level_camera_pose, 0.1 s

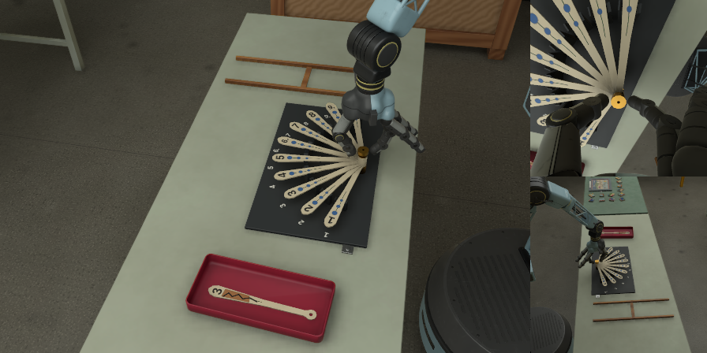R 199 930 1006, 1 100 0, 100 -1 6, 32, tips 0 -29 176, 30 122 159, 0 26 178, -30 125 157. Camera 1008, -2 71 70, 100 4 0
R550733502501600500600499506032t500500500i500500500m500500500r500500500

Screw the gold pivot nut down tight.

R550733502501600500600499506024t500505500i500502498m500496500
